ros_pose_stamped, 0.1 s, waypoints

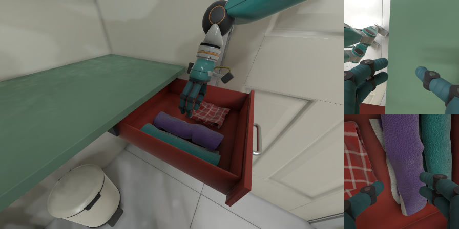R 422 -240 817, -12 29 -95, -39 87 31, 51, tips 0 -35 146, 12 34 147, -12 34 146. L 285 304 967, -6 -5 -100, 81 58 -8, 40, tips 0 29 145, 12 -28 146, -12 -28 147. Base. Head -28 40. Camera 183 -40 1047, 68 -36 -64, -47 -88 0
right_pose: {position: {x: 0.4215, y: -0.2398, z: 0.8170}, orientation: {x: 0.206, y: -0.966, z: -0.155, w: 0.031}}
right_gripper: {position: 0.0514}
right_thumb: {thumb_x: 0.0000, thumb_y: -0.0348, thumb_z: 0.1458}
right_index: {index_x: 0.0115, index_y: 0.0336, index_z: 0.1468}
right_middle: {middle_x: -0.0115, middle_y: 0.0336, middle_z: 0.1464}
left_pose: {position: {x: 0.2851, y: 0.3039, z: 0.9671}, orientation: {x: -0.455, y: -0.889, z: 0.038, w: 0.014}}
left_gripper: {position: 0.0398}
left_thumb: {thumb_x: 0.0000, thumb_y: 0.0293, thumb_z: 0.1454}
left_index: {index_x: 0.0115, index_y: -0.0277, index_z: 0.1464}
left_middle: {middle_x: -0.0115, middle_y: -0.0276, middle_z: 0.1466}
base: {forward: 0.0000, left: 0.0000, turn_left: 0.000}
head: {pan: -0.489, tilt: 0.698}

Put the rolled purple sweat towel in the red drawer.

right_pose: {position: {x: 0.4232, y: -0.2439, z: 0.8190}, orientation: {x: 0.142, y: -0.979, z: -0.147, w: 0.023}}
right_gripper: {position: 0.0817}
right_thumb: {thumb_x: 0.0000, thumb_y: -0.0518, thumb_z: 0.1458}
right_index: {index_x: 0.0115, index_y: 0.0507, index_z: 0.1468}
right_middle: {middle_x: -0.0115, middle_y: 0.0506, middle_z: 0.1464}
left_pose: {position: {x: 0.2850, y: 0.3041, z: 0.9677}, orientation: {x: -0.457, y: -0.888, z: 0.037, w: 0.014}}
left_gripper: {position: 0.0403}
left_index: {index_x: 0.0115, index_y: -0.0284, index_z: 0.1465}
left_middle: {middle_x: -0.0115, middle_y: -0.0282, middle_z: 0.1464}
head: {pan: -0.482, tilt: 0.698}
